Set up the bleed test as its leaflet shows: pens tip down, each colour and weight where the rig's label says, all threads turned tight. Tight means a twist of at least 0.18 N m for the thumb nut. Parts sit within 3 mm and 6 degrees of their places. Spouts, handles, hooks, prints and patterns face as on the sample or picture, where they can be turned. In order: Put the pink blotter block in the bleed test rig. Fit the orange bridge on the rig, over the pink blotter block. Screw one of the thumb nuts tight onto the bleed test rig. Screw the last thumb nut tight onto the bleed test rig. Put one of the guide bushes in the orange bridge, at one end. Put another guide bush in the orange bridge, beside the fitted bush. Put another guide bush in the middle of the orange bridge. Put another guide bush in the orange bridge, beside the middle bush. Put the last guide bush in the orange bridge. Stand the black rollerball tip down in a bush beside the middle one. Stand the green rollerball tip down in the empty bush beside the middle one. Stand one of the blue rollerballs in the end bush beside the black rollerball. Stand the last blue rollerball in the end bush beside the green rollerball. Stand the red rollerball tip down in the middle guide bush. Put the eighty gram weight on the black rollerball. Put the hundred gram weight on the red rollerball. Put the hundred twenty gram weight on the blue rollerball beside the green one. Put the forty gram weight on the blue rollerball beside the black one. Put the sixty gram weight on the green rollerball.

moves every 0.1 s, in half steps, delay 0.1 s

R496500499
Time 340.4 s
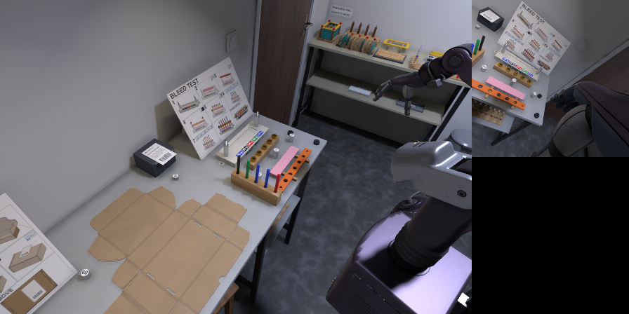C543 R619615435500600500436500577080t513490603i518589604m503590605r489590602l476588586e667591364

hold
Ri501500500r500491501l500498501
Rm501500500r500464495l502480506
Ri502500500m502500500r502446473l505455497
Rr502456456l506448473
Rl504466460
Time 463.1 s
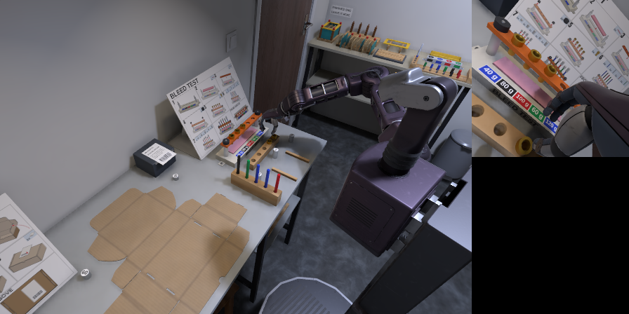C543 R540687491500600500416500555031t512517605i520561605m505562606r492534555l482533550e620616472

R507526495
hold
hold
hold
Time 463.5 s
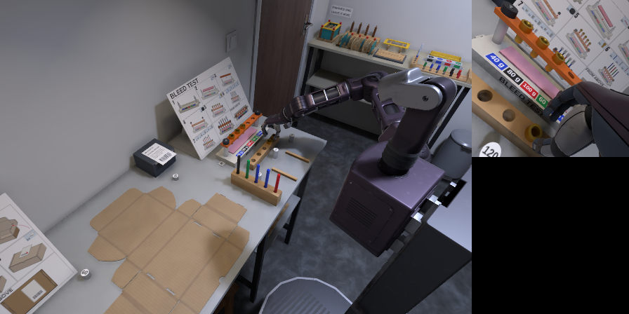C543 R542691491500600500416500555031t512517605i520561605m505562606r492534555l482533550e623621473

R498512498
R496526499t500506500i500495500m500494500
R496536499
R498532500t500506500i500495500m500494500
R501522496t500505500i500495500m500494500
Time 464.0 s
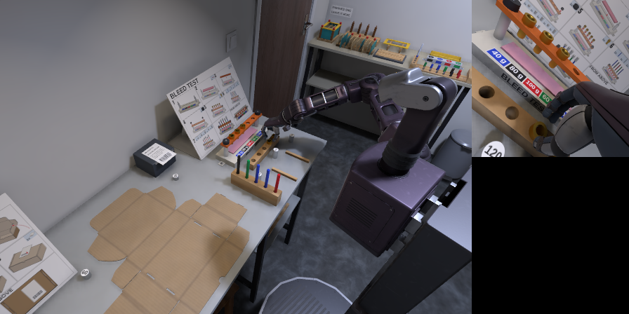C543 R541696491500600500416501555024t512521605i520557605m505557606r492534555l482533550e622623473

Rt500500499i500495500m500494500
Rt500499500i500497500m500499500
Rt501506498i500499499m500498498l500500499
Rt501513497i500498499m500497498r500500498l500500498
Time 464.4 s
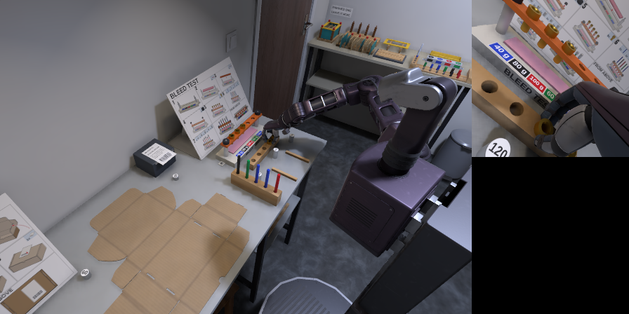C543 R541698491500600500416500555019t512521605i520553606m505553606r492534555l482533550e621625473

Rt501516496i499496499m500495498l501500498
Rt501513497i499495499m500494498r500500498l501500498
R498498498i499494498r500500498l501500498
Rt501511497r500500498
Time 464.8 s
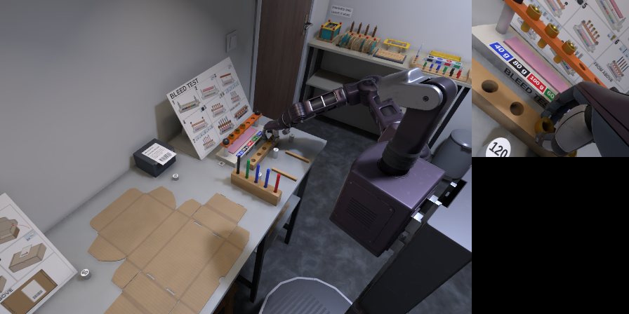C543 R541698491500600500416501555017t513525604i520555606m505554606r492534553l483533548e621625473

Rr500500498l500500498
hold
R498492498t501508498i499497499m500495498r500500498l500500498
R498482498r500500498
